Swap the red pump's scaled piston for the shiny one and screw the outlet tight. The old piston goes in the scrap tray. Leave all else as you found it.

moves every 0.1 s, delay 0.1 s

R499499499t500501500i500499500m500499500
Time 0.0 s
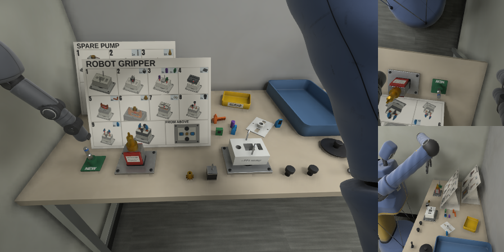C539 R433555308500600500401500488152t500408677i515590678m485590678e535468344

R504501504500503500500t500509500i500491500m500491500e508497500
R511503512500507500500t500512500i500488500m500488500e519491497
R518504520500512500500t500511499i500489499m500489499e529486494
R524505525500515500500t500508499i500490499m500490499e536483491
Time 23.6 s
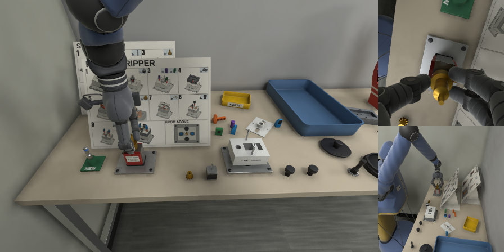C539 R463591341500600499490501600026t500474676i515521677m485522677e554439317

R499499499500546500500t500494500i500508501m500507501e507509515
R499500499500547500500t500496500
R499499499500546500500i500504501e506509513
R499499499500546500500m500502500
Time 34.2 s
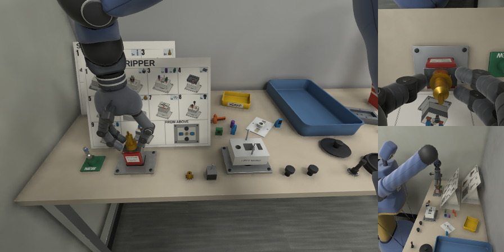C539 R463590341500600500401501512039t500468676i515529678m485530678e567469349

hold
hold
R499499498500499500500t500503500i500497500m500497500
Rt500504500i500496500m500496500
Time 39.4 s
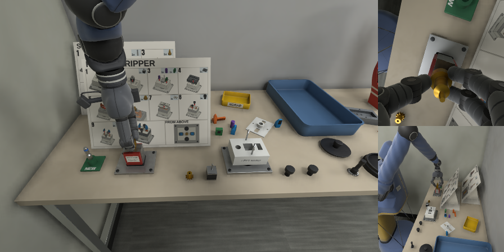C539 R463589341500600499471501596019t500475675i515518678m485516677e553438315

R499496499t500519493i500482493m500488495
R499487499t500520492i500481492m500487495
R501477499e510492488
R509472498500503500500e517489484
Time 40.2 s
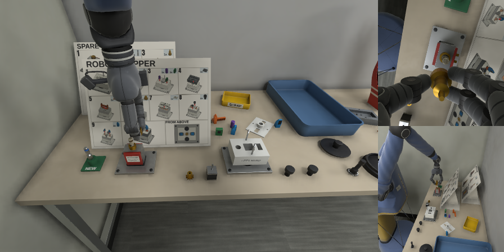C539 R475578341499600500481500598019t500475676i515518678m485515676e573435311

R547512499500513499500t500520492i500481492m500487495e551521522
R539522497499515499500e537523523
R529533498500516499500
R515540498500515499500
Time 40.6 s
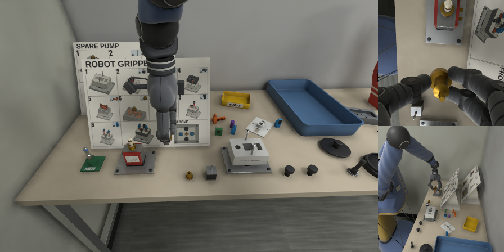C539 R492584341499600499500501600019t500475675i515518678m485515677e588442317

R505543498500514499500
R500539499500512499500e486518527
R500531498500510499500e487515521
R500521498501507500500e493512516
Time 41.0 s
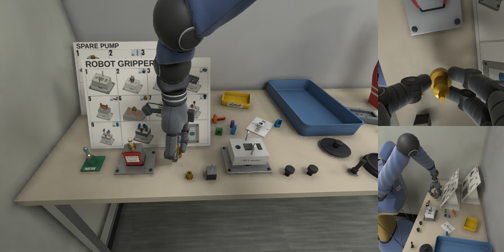C539 R496604341500600499523501597019t500475675i515518678m485515677e584452331

R500514498501504500500e496509511
R499506499e499506506
Re501503502
hold
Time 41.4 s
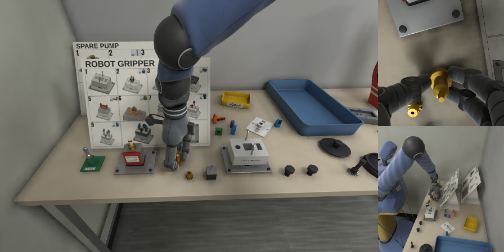C539 R497610340500600500528500596019t500475676i515518677m485515677e583454334

R499499499
Rt500514495i500486495m500492497
R499499499500501500500t500504499i500496499m500498499
Rt500499500i500501500m500501500
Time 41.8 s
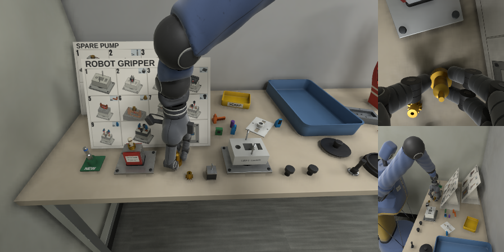C539 R497610341500600500528500596019t500475676i515518677m485515677e583454334

R499499499500501500500t500498500i500502500m500502500
R499498499t500497500i500503500m500503500
R499498499500501500500t500496500i500505500m500505500
R499495499t500493500i500511500m500514501
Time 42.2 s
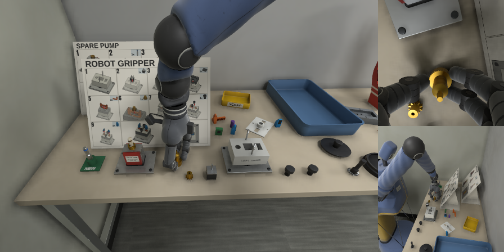C539 R497609341500600500529500596025t500472676i515521678m485517677e583454334

R500487499500501500500t500495500i500509500m500513501
R500477499t500499500m500509501e510490487
R499468499500501500500e512485481
R498461499500502500500e514484477
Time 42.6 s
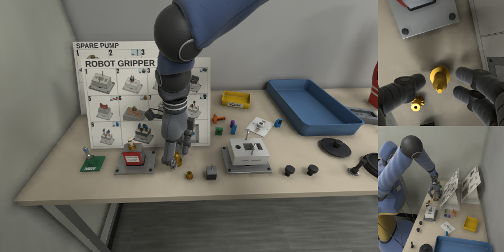C539 R497604340500600500531501595041t500466676i515530678m485530678e585452330

R495457499e513484476
R490457500500502499500e506485478
R477464500500503499500e491488486
R464474500499503500500e476491495
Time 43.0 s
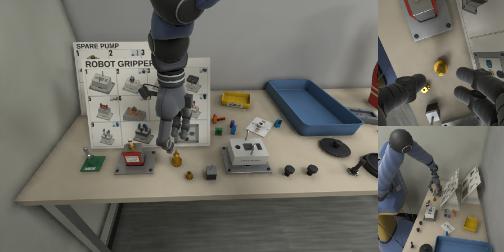C539 R495586341499600500534500594041t500468676i515531678m485530678e590444319

R456486501499502500500
R454496501500502500500
R455500500500502500500
R459501500500502500500
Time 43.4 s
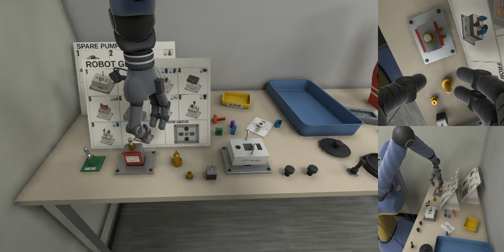C539 R477579341500600499537501593041t500468676i515531678m485530678e576442320

R466500500501502501500e471503506
R474500499e479502503
R486500499500501501500
hold
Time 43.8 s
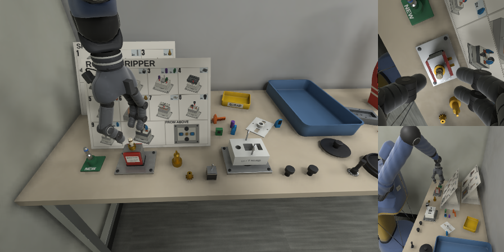C539 R462580341500600500540500592041t500468676i515531678m485530678e562443322

hold
hold
R499508498t500504500i500495500m500495500
R499517498
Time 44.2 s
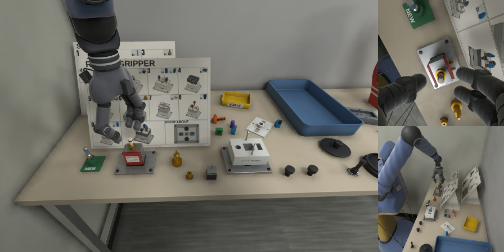C539 R461580342499600499540501592041t500468676i515531678m485530678e561444324

R499518499m500495500
R499514499t500504500i500496500m500496500
R500508498i500497500
Rt500501500i500499500
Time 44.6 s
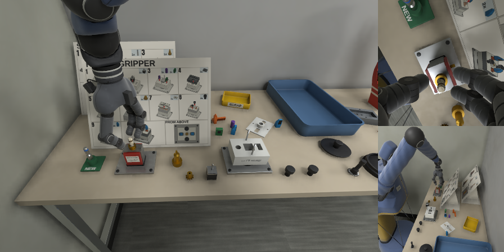C539 R461587341499600499540501592031t500472676i515526678m485525678e559446327

Rt500504499i500496499m500496499
Rt500500501i500499500m500499500
Rt500503502i500498500m500497501
Rt500503502m500497501
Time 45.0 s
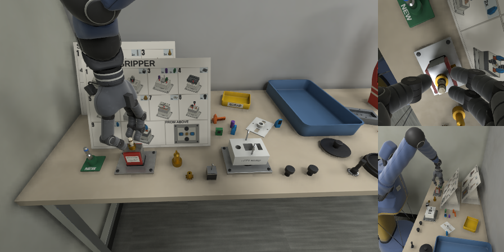C539 R461588341499600499540501592025t500475677i515523678m485522678e559447327

Rt500504501
Rt500506500m500497501
Rt500507500m500497501
Rt500507499m500496500
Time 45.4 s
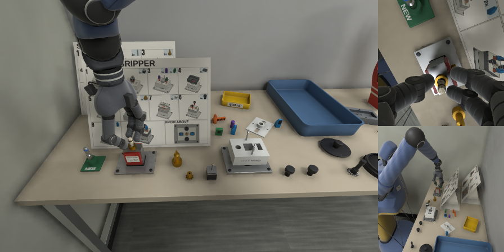C539 R461588341499600499540501592018t500480678i515522678m485519679e559447327

Rm500495499
Rm500494499
Rm500495499
Rm500495499
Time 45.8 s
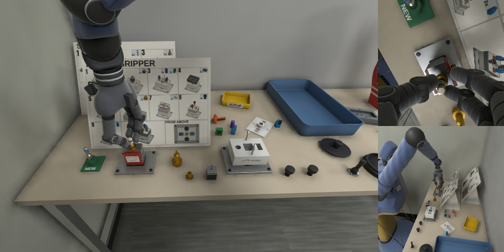C539 R461588341499600499540501592010t500485677i515522678m485514679e559447327

Rt500501499m500494498
Rt500502499m500494498
Rm500493498
R499497499t500504499
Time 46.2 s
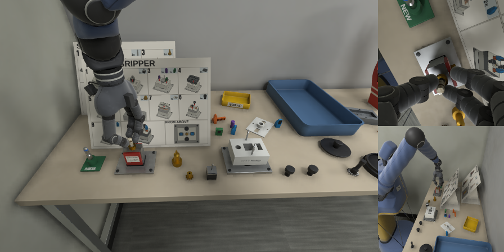C539 R461588341499600499540501592010t500485677i515522678m485512679e559447327

R499489499t500504498m500493497
R499479499
R499469499e507487483
R501462500
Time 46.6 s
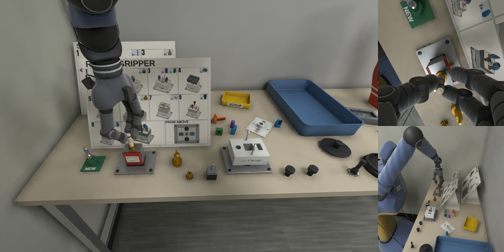C539 R462582341499600499540501592009t500485676i515522678m485512678e561445325

R512463502501501500500t500501500m500498499
R525469506501502500500t500502501m500497499
R538480510501503501500m500496499
R546491512502504501500t500504500m500494498
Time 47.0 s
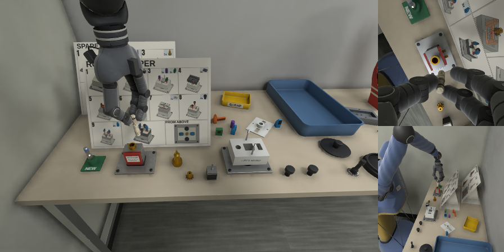C539 R469568344498600501542500591010t500485677i515522678m485512679e571439316

R548497513502504501500t500505499
R547497512502504501500t500505497m500493497e550512501
R548497512503504500500e551514500
R549497512503504500500e552518501
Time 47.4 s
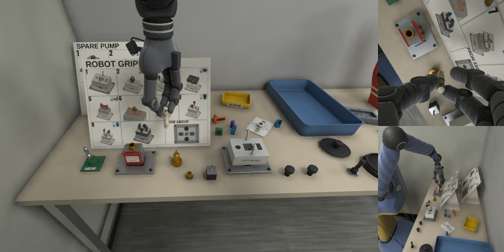C539 R494566351495600505548498588009t500486677i515522678m485512678e599443314

R548496512503504500500e552522502
R549496513503505500500e549518495
R548497513503505500500e548521495
R547497513503504500500e549527497
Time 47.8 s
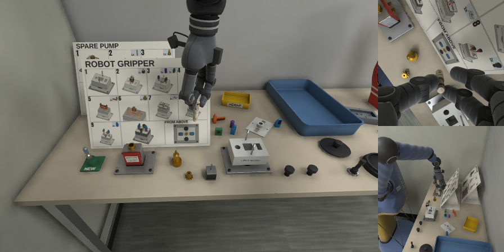C539 R513565356494599509554496584009t500486677i515522678m485512678e617450313

R547498517503504500500e545525493
R546498520503505500500e538519488
R543499524504505500500e535520489
R540501528505505501500e536531500
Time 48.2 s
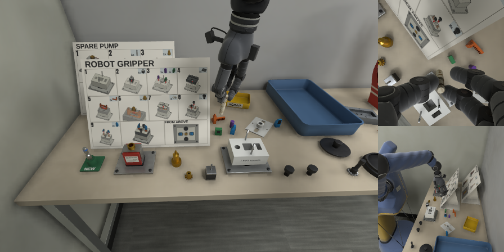C539 R534565365492599513559494580009t500486677i515522678m485512678e637460309

R537503533505505501500e532532504
R533505537506505500500e523524502
R527506540506504500500e515519502
R522507542507504501500e512517504
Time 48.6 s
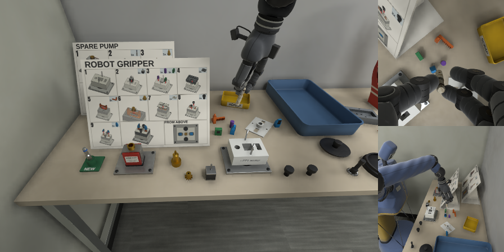C539 R549567380491597520565490575009t500486677i515522678m485512678e650472309

R518507545507505501500e508515507
R514508547507505501500e504514510
R511510548508504501500e502514513
R509510548508504501500e501514514
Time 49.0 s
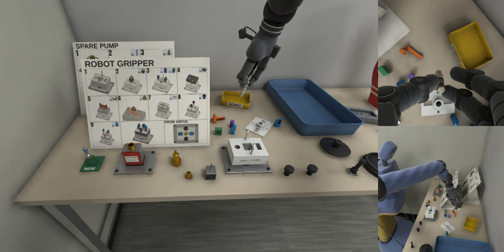C539 R558572404490595531570485569009t500486677i515522678m485512678e653479313

R509509548508504501500e500514514
R509510548508504502500e500515514
R508513544509504502500e502516513
R506519537510503502500e506522512
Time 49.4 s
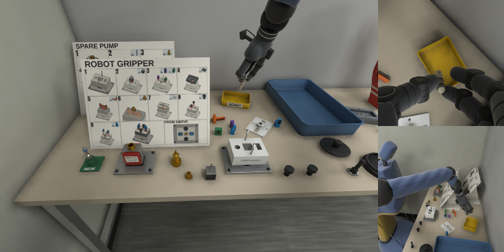C539 R562578424489591540575481564009t500486677i515522678m485512678e652485319

R503522523511502502500e515534510
R501522510510501502500e520536506
R500513502e513523503
R498503499503500500500
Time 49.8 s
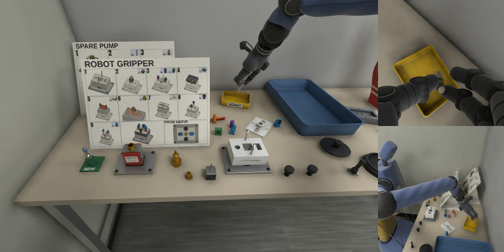C539 R564587431488586550576476560009t500486677i515522678m485512678e657495322

hold
hold
R494507502
R490515505
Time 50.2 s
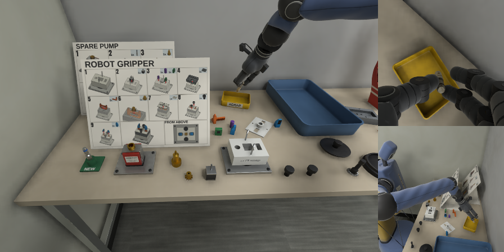C539 R563587432488585552576474559009t500486677i515522678m485512678e658496322

R492518507
R496516506
R498512503
R499509500
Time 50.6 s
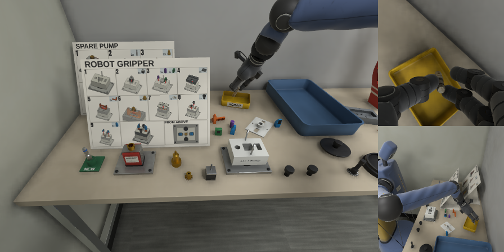C539 R561596435488585551576475559009t500486677i515522678m485512678e655499327

R500507495
R501505490e506504496
R501505488t500501500m500499500e506504496
R501506489m500498499
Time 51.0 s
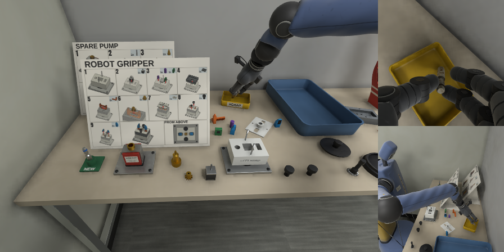C539 R561600432488585552576474559009t500486677i515522678m485512678e657501327

R501508491m500496499
R501507492m500494498e508514499
R500503495t500502499m500493498
Rt500503498m500493497
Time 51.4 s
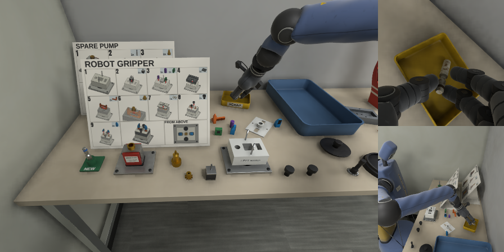C539 R562603429488585552576474559009t500485677i515522678m485512679e659503326

hold
hold
R499499499500501500500t500501500m500500499
Rm500501500
